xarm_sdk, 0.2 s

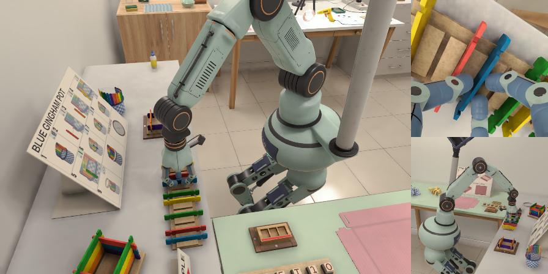R 434 189 37, 0 0 -100, 7 100 0, 15, tips 0 -16 146, 14 8 147, -13 8 146. Base. Camera 481 720 674, -18 -73 -66, -97 23 1
arm.set_servo_cartesian([434.1, 189.4, 37.0, -179.9, -0.2, 176.0])
arm.set_gripper_position(92)
arm.move_thumb(0.0, -15.9, 146.2)
arm.move_index(13.7, 7.5, 146.5)
arm.move_middle(-13.4, 7.9, 146.2)
base.move(0.0, 0.0, 0.0)

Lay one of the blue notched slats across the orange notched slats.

arm.set_servo_cartesian([434.2, 189.3, 34.2, -180.0, -0.2, 176.0])
arm.set_gripper_position(93)
arm.move_thumb(0.0, -15.5, 146.0)
arm.move_index(13.1, 8.4, 146.4)
arm.move_middle(-13.1, 8.1, 146.4)
base.move(-0.2, -0.1, 0.0)
